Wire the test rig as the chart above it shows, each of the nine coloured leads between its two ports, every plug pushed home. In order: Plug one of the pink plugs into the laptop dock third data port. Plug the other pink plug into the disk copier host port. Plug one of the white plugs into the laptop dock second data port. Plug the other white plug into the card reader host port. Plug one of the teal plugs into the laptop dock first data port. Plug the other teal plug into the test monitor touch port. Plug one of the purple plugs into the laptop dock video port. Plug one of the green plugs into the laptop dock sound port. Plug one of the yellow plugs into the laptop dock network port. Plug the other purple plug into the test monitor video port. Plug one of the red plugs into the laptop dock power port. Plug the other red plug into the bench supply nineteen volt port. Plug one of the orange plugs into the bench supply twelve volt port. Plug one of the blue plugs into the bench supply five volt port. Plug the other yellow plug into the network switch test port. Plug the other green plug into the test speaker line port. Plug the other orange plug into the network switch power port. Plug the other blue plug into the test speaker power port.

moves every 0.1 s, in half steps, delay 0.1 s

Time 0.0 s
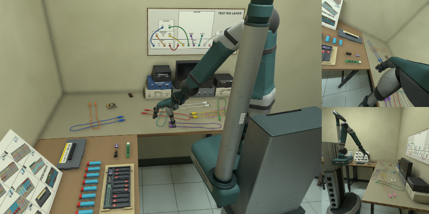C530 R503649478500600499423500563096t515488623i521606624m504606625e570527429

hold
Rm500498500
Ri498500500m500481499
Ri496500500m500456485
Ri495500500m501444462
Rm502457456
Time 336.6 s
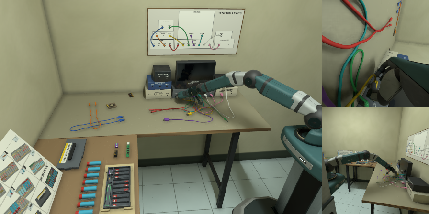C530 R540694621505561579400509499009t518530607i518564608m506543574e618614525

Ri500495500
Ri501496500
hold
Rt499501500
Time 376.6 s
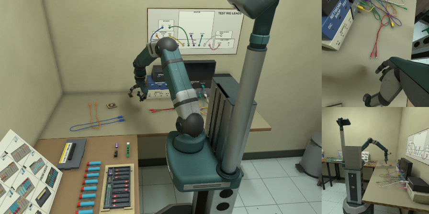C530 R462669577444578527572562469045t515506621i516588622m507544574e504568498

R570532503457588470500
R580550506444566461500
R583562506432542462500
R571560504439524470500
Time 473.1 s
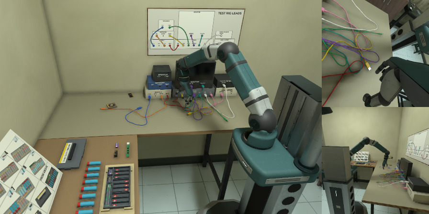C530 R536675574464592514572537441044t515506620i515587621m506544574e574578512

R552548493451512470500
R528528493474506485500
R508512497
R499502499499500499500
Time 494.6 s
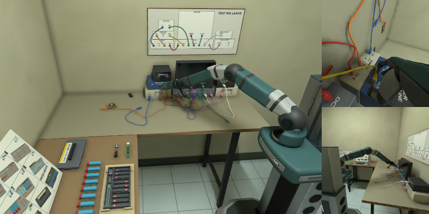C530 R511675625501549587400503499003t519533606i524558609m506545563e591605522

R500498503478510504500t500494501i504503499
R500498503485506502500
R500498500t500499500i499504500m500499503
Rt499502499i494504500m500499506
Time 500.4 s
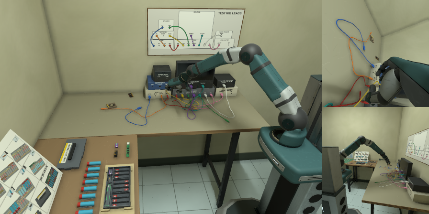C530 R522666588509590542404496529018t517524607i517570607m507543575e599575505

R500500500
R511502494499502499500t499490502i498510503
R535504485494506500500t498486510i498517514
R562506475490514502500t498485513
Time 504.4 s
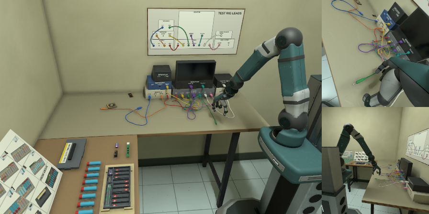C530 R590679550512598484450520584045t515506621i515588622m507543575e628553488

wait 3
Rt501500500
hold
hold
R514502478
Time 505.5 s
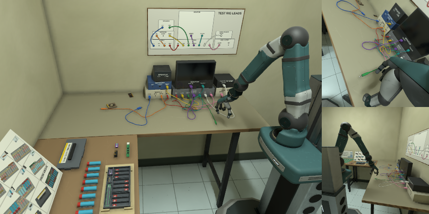C530 R595682542512598484450520584045t515506621i515588622m507543575e630552484

R510566485
R505552491
R498536496
R479518500500496500500
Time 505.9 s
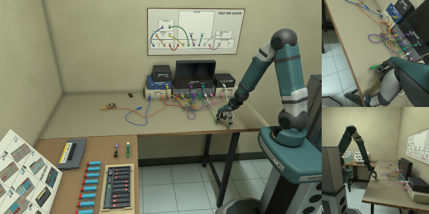C530 R597694539512598483450520584045t515506621i515588622m507543575e626556493

R462506501500490500500
R448504502499486499500
R444504503499486499500
R444504506500488500500
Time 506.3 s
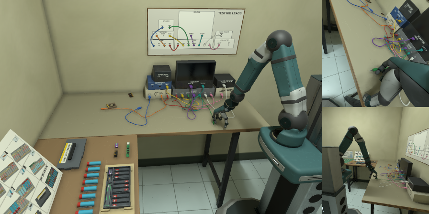C530 R589695539513598484444521581043t515506621i515584621m507543575e622558495

R445502508500490500500i501505501
R452494506499492499500i501507501
R462480504499494499500i501507500
R477452501500496500500i501505500
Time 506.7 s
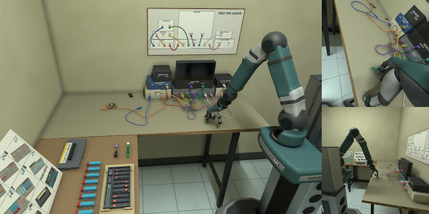C530 R580695541514598485439521577045t515506621i515588622m507543575e618559496

R492426501i500499500
R496418499
R496428499i499497500
R496458502
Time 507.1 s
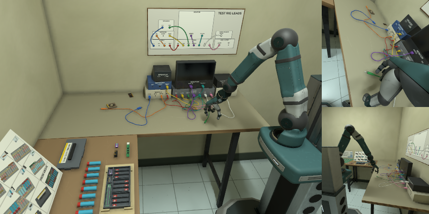C530 R578681541514598486438520576045t515506621i516589622m507543575e623554487

R499484501t499500500
hold
hold
R499504501486524501500t501506494i501489486
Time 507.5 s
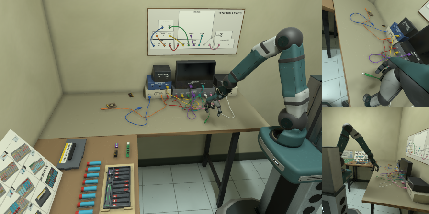C530 R578677541514598485438520576044t515506621i515588622m507543575e626553484

R498506506469552502500t502512486i501488486
R495510512457576500500i501490488
R495510512454590497500t501508491i501492496
R495510512454600491500t501507496i502488499
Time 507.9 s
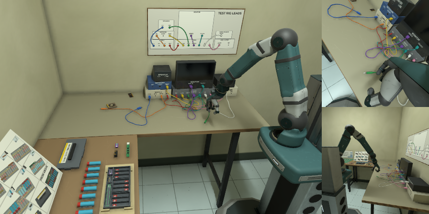C530 R576678542503592460471539588027t516518608i516575608m507543575e623555488

R495512512457604486500t501512499
R495512512462604480500i501495500
R494510510466602472500i500498500
R492510509470602465500t499495499i500497499m500500499
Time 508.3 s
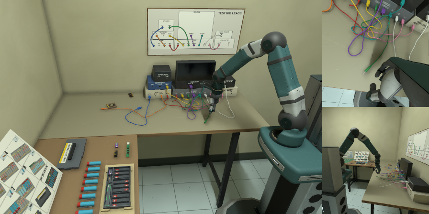C530 R574680543475578443538562569010t517529607i518564608m507543575e618560497

R489512509476600458500t500497500i500499500
R489512509481598452500t501500500
R489510509487596443500t501503500
R486510509490592435500t500502500m500500501
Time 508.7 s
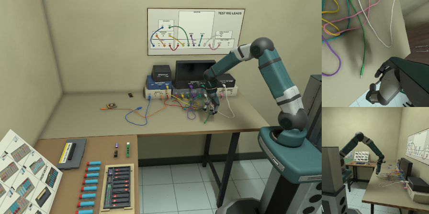C530 R572682546462580454586549512011t518528607i518563607m507543574e611568506

R488510511496586432500t500502499i501497499m500500499
R489510509500572436500t500502500i499500500m500500501
R493508507502554446500t500501500i500501500
R496506504502530467500
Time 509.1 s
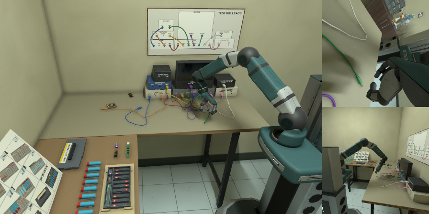C530 R571684548480593470591506459008t518530606i518562607m507543574e601581514

R499504501501512487500
hold
R500500500
R500504503
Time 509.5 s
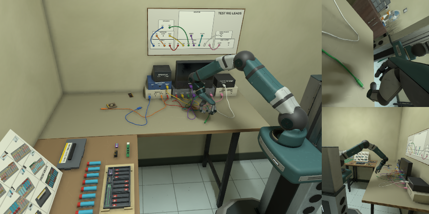C530 R571685549487595472587497451009t518530606i518564607m507543575e598587516

R500522503
R501542501
R500560503
R502564504
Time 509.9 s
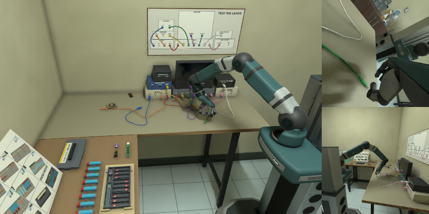C530 R571691549487595472587497451009t518530606i518564607m507543575e597589517

R502554504
R501538501
R500520500
hold
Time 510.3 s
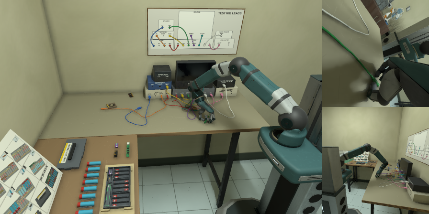C530 R571701550487595471587497451008t517530606i518564607m507543575e595596520

hold
Rt500505501i500496501
hold
hold
Ri500495500
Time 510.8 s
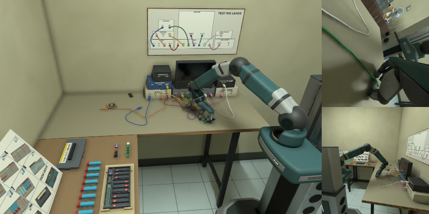C530 R571701550487595472587498451004t517534606i518562607m507543575e595596520

hold
Rt500497500i500495500
Rt500496500i500496501
Ri500496501
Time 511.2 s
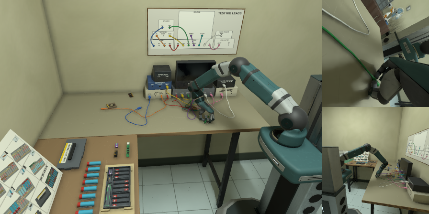C530 R571701550487595472587498451002t517534606i518558607m507543575e595596520

Ri500496501
R499504501500500500500i500495500
Ri501495500
Ri501495500
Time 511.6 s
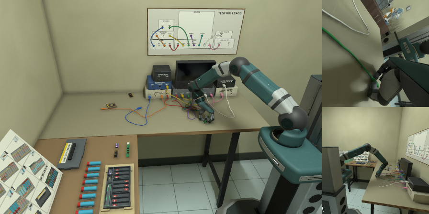C530 R571700549487595472587498451003t517531606i519555608m507543575e595596520

Rt501502499i500499499m500500499
Rt501504499i500498499m500500497
hold
Rm500500497
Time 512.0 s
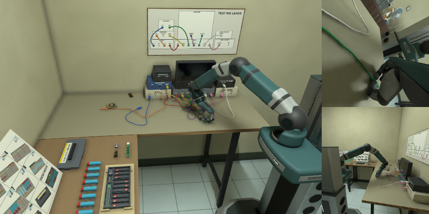C530 R571701550487595472587498451001t518533606i519554607m507543573e595596520

R500504500t500502499i501497499m500500497
Rm500500497
Rm500500497
Rt500505497i501492496m500500497
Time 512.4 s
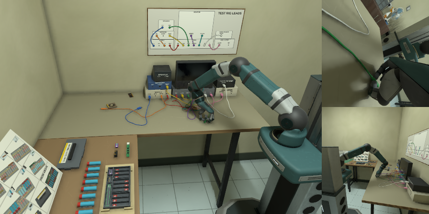C530 R571700549487595472587498451000t518534606i519555607m507544569e595596520

Rt501511494i502487493m500500497
R500492500t501515492i503484490m500500497
R500470500m500500497
R504450504500488516500i503485490
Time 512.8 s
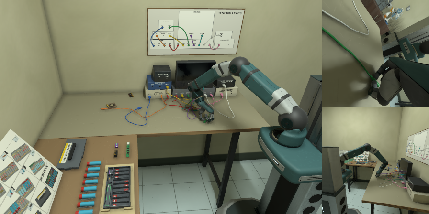C530 R571700549487595472587498451000t518535606i519554608m507544566e595595520

R515446510498468541500t501510495i502489493m500501498
R524454516502446561500m500501498
R527468521507432568500t501512494i502487492
R527476521514422566500t501514492i502486490
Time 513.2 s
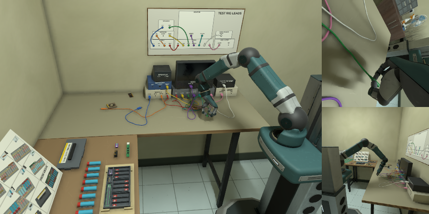C530 R573690552467588466593526476000t518535606i520553608m507545563e603583516

R525480523519416560500t502515491i503484489
R524480521526412552500t502516491i503484488
R522482520531408543500
R522480520536406535500
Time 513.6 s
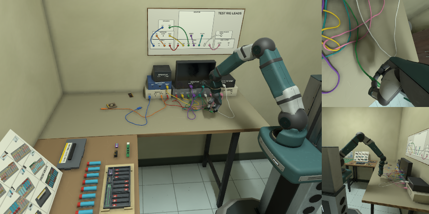C530 R578685556457578454572560535000t517535606i519553608m507545563e614569510

R523480523541406526500
R523480523546408517500
R522482520549408508500
R522480520552408501500
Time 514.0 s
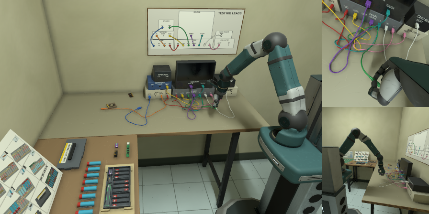C530 R584682561475586455521550584000t517535606i519553608m507545563e622562503

R524480521556410494500
R530478526559414485500
R539474534561420476500
R552468546554440475500
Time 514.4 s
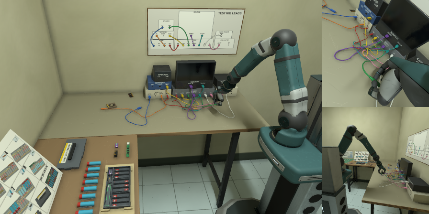C530 R590678567502599485465514592000t517535606i519553608m507545563e627557496

R567464557541466478500
R579464565525490484500
R585464570512508492500
R581468566504516498500
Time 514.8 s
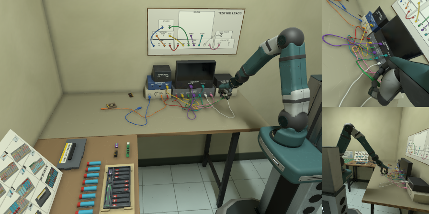C530 R604670579516598513447498585000t517535606i519553608m507545563e632555493

R569474555500516500500
R548484537500512500500
R525492517
Rt501511495i503487490m500501500
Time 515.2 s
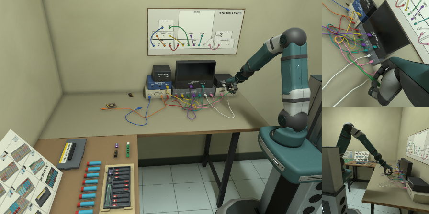C530 R616666589517598512455497589000t517535606i519553608m507545563e636555495

Rt501507497i502490493m500501499
Rt501506498i502491494
hold
R500500500
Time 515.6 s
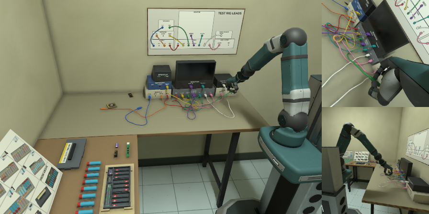C530 R617666589518598512456497590000t517535606i519553608m507546562e636555495

hold
hold
hold
hold
hold
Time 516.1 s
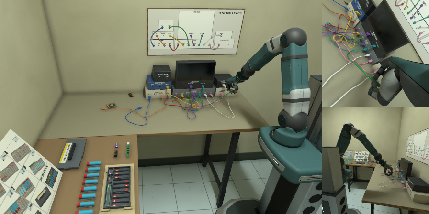C530 R617666589518598512456497590000t517535606i519553608m507546562e636555495

hold
hold
hold
hold
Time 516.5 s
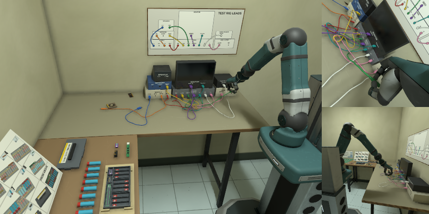C530 R617666589518598512456497590000t517535606i519553608m507546562e636555495

hold
hold
hold
hold
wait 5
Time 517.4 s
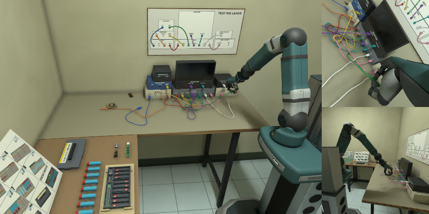C530 R617666589518598512456497590000t517535606i519553608m507546562e636555495

hold
B503500500
B511500500
B522500500
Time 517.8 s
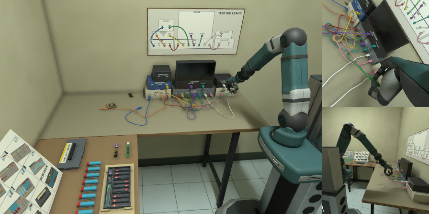C530 R616666589517598512456497590000t517534607i519553608m507546562e636555495

B532500500
B542500500
B550500500
B558500500
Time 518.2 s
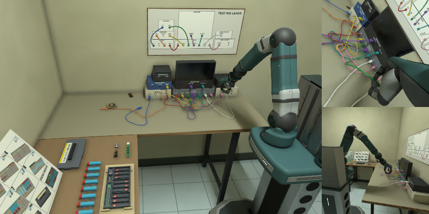C530 R602666588517598512456497590000t517534607i519553608m507546562e624555494

B564500500
B568500500
B571500500
B572500500
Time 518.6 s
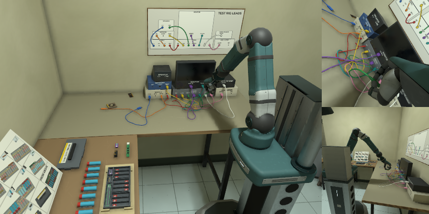C530 R576666585518598512456497590000t517534607i519553608m507546562e599555491

B572500500
B569500500
B566500500
B561500500
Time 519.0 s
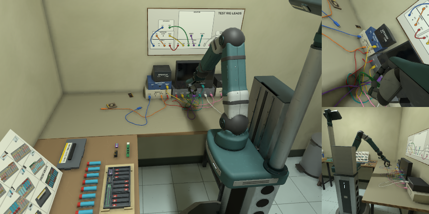C530 R547666582518598512456497590000t517534607i519553608m507546562e570555488

B554500500
B545500500
B537500499
B527500499
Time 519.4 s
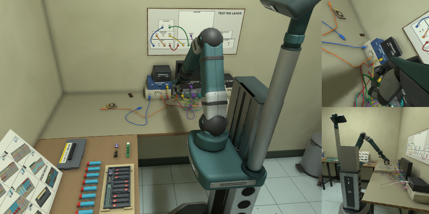C530 R526666580518598512456497590000t518534606i519553608m507546562e547555486

B516500500
Rt500506498i502491493m500500501
hold
hold
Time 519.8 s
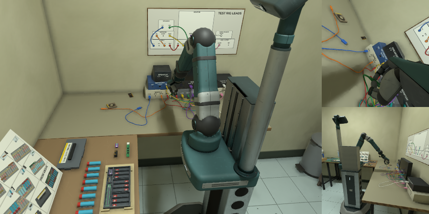C530 R520666579518598512456497590000t517534607i519553608m507546562e539555485

hold
hold
hold
hold
R495494509495488490500
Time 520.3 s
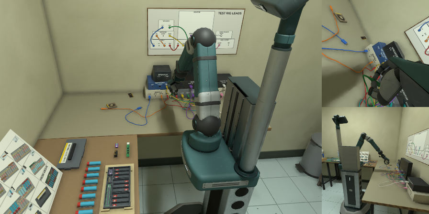C530 R520666579518598512456497590000t517534607i520553608m507546563e540555485

R493490517489476479500
R488484529483462471500
R486480533478452465500
R484474536476446463500t500507497i501490493
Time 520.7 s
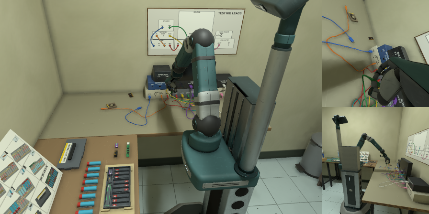C530 R519663583531595508440513579000t517534607i520553608m507546563e539556488

R487472536477444466500t501509496i502489492
R488470538474444469500t501511495i502488491
R490470542474442472500t502512494i503486489
R490470550473442473500t502514493i504485488
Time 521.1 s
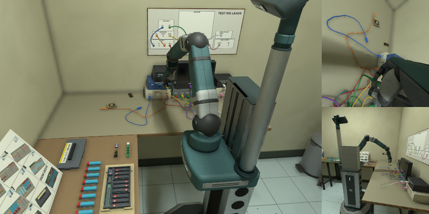C530 R517657591549587508421541545000t517534606i519553608m507546563e535562497

R492472557473442479500t502515492i504484486
R493480566478454483500
R495492573484468491500
R496504568491484495500
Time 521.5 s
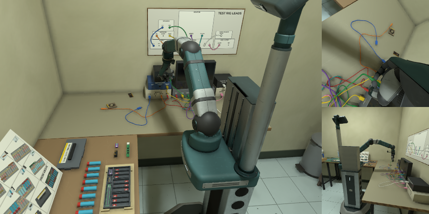C530 R516652603557581513418557507000t517535606i519553608m507546563e531575511

R498510557
R501508533
hold
Rt501513494i503485488
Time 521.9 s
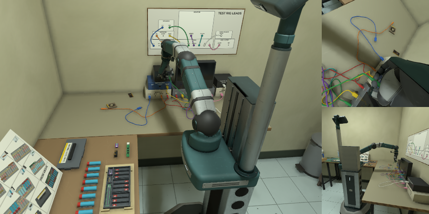C530 R515654613558580514419558501000t517535606i519553608m507546563e529590523

R500498500t501509497i503488491m500500499
Rt500505498i502491493
R499502501
R495512506501502501500
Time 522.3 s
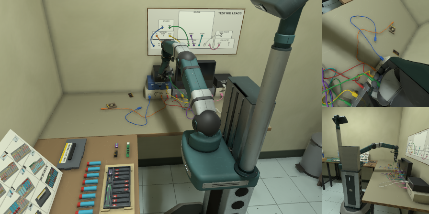C530 R515654613558580514419558502000t517535606i519553608m507546562e529590523

R492524512m500500501
R490532515504502501500
R488534516504502501500
R490532515504502501500
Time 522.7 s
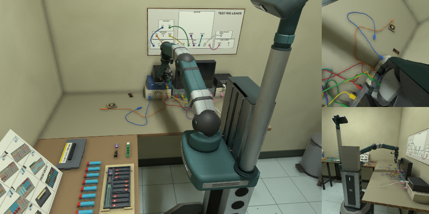C530 R514659616557581515418557504000t517535606i519553608m507546562e528593524

R490530515501502501500
R494518510501502501500
hold
hold
